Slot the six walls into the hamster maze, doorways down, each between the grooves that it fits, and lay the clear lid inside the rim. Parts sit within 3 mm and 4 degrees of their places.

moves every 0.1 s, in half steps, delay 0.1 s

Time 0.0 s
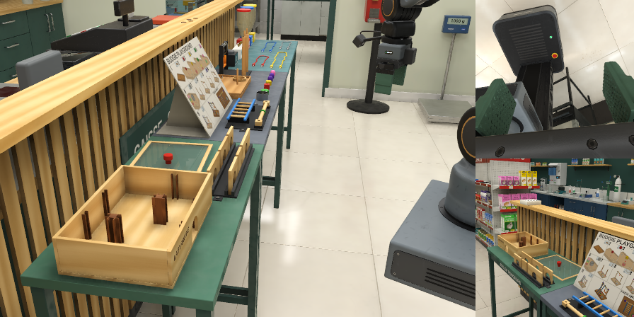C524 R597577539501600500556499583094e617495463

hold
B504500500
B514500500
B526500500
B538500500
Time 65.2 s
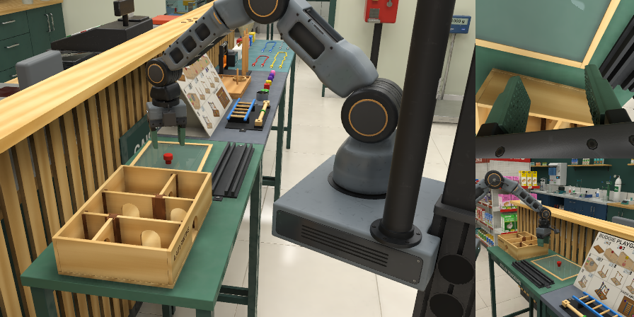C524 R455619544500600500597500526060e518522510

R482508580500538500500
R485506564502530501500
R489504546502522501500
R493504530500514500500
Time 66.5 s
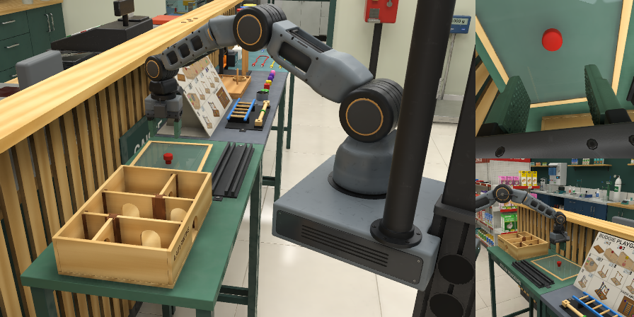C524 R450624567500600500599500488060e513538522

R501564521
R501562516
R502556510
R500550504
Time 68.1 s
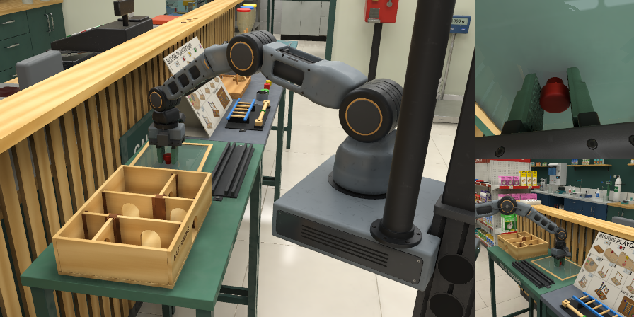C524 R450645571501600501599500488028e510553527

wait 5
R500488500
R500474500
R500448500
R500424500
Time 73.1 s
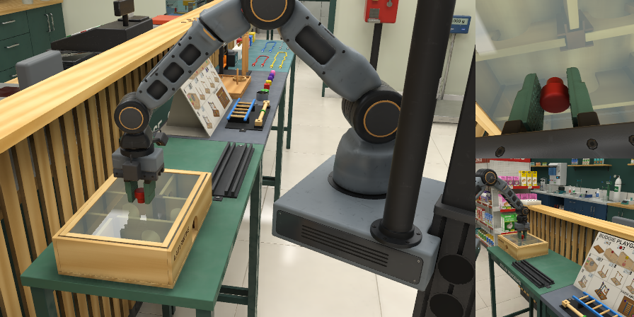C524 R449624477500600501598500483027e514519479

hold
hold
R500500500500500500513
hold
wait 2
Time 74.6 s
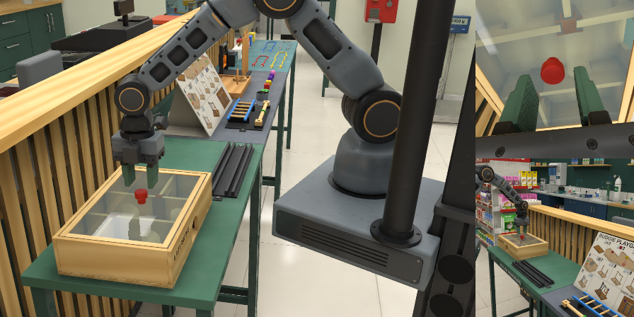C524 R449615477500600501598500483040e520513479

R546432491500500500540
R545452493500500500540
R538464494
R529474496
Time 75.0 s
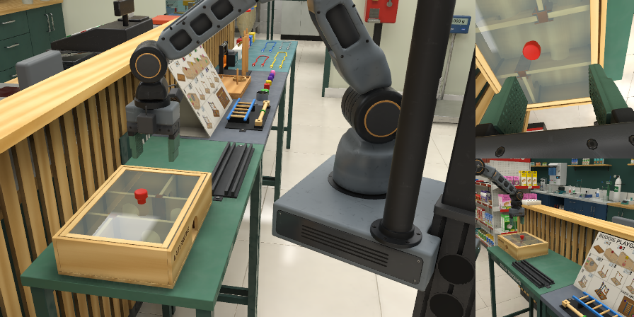C524 R459597475499600501598501483071e534503479

R517484497
R510492498
hold
hold
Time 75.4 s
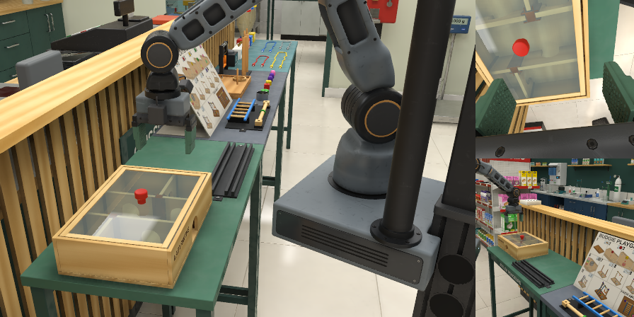C524 R464593474499600501598501483093e539501479

hold
hold
hold
hold
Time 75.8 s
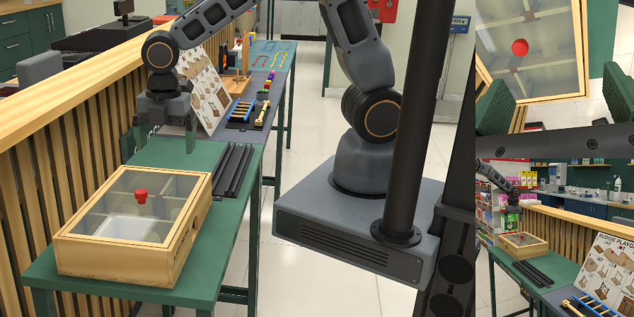C524 R464593474500600501598501483093e539501479

hold
hold
hold
hold
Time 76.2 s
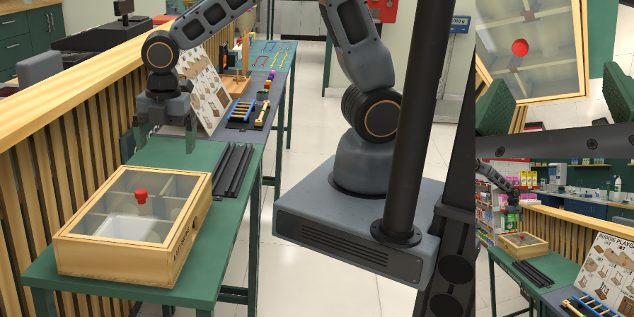C524 R464593474499600501598501483093e539501479

done
